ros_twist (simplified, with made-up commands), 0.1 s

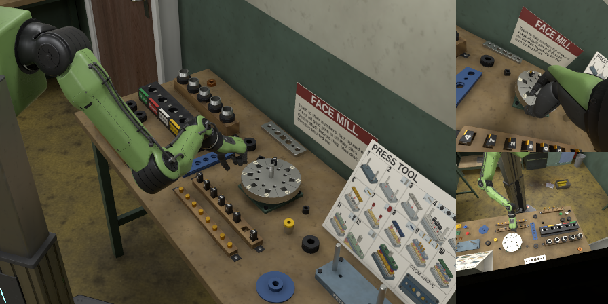R 398 -467 916, 11 -4 -99, 63 -77 10, 14, tips 15 26 124, 15 68 125, 7 43 74, -10 41 66. Base. Camera -922 -883 2063, 74 25 -62, 31 -95 -1

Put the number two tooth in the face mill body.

twist: {linear: {x: -0.137, y: 0.108, z: -0.045}, angular: {x: -0.06, y: 0.29, z: 0.45}}
gripper: {position: 0.015}
thumb: {thumb_x: 0.000, thumb_y: 0.000, thumb_z: 0.000}
index: {index_x: 0.000, index_y: 0.000, index_z: 0.000}
middle: {middle_x: 0.000, middle_y: 0.000, middle_z: 0.000}
ring: {ring_x: 0.000, ring_y: 0.000, ring_z: 0.000}
cmd_vel: {linear: {x: 0.000, y: 0.000}, angular: {z: 0.00}}
